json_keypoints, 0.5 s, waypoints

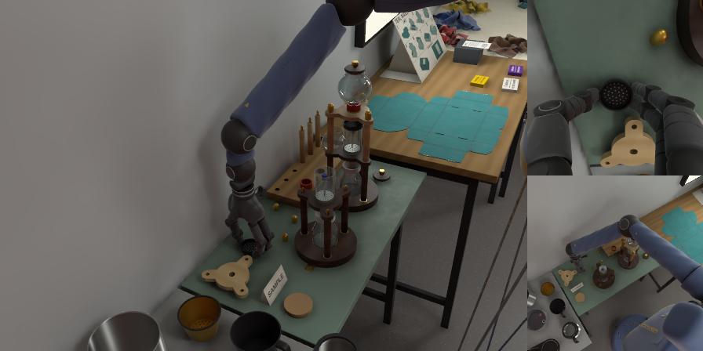R 790 117 -17, 0 0 -100, -98 20 0, 50, tips 0 -37 177, 15 36 178, -15 35 178. Base. Camera 163 998 946, 44 -70 -56, -87 -50 -7
{"arm": {"points": [789.8, 117.4, 102.6, 824.2, 110.2, -17.3, 755.3, 123.9, -17.4], "thumb": [0.0, -37.3, 176.9], "index": [15.2, 35.6, 178.0], "middle": [-15.2, 35.4, 178.2]}, "base": [0.0, 0.0, 0.000]}

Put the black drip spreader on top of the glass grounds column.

{"arm": {"points": [786.7, 114.7, 149.0, 813.1, 110.0, 29.0, 760.4, 120.6, 29.0], "thumb": [0.0, -26.6, 174.0], "index": [15.2, 26.5, 176.0], "middle": [-15.2, 28.2, 176.4]}}
